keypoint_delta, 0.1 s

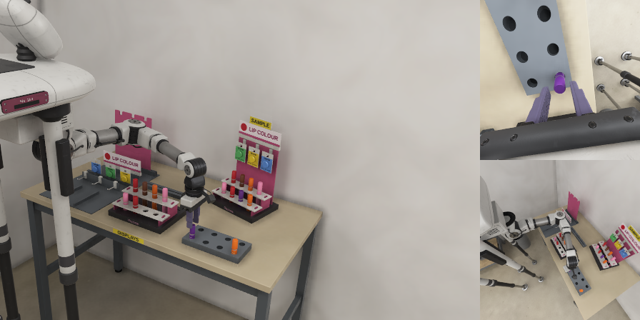R -105 861 1423, 0 100 0, -45 0 -90, 35. Base. Camera 948, 3 39 92, 100 -8 0

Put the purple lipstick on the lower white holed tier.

R500519500 B500500500
